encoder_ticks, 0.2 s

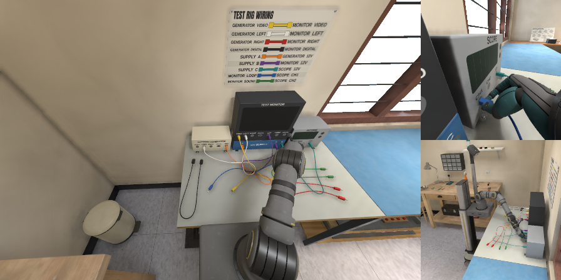R joints 26 68 -20 62 27 -2 54, 614 -416 51, 70 -1 -71, -1 -100 0, 0, tips 13 31 103, 13 48 105, 6 38 53. Torso joints 563. Base. Head -3 45. Camera 20 153 718, 71 -4 -71, -5 -100 0
2340,2816,1826,2759,2355,2025,2666,0,13,31,103,13,48,105,6,38,53,563,0,0,2048,2014,2559

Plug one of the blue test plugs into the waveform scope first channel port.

2352,2805,1847,2775,2344,2012,2657,0,19,64,84,21,15,83,6,38,53,563,0,0,2048,2012,2559
